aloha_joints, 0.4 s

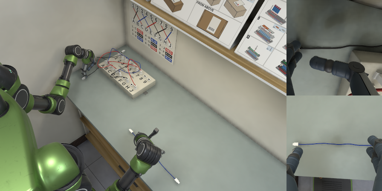R joints 7 1 137 54 -105 101, 491 -154 133, 50 14 -85, 7 -99 -12, 122, tips 0 -70 146, 12 69 147, -12 69 147. L joints 37 29 82 25 -70 149, 620 560 31, 14 1 -99, 98 10 14, 25, tips 0 -27 116, 12 -69 146, -12 -69 145. Torso joints 519. Base. Camera 53 -606 1218, 43 49 -76, 75 -66 0
[0.646, 0.507, 1.439, 0.430, -1.216, 2.603, 0.20, 0.000, -0.027, 0.116, 0.012, -0.069, 0.146, -0.012, -0.069, 0.145, 0.116, 0.024, 2.383, 0.938, -1.831, 1.755, 0.97, 0.000, -0.070, 0.146, 0.012, 0.069, 0.147, -0.012, 0.069, 0.147, 0.519, 0.000, 0.000, 0.000]

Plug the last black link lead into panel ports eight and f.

[0.659, 0.494, 1.529, 0.430, -1.283, 2.621, 0.20, 0.000, -0.027, 0.116, 0.012, -0.069, 0.146, -0.012, -0.069, 0.147, 0.116, 0.023, 2.384, 0.938, -1.831, 1.755, 0.97, 0.000, -0.070, 0.146, 0.012, 0.069, 0.147, -0.012, 0.069, 0.147, 0.519, 0.000, 0.000, 0.000]
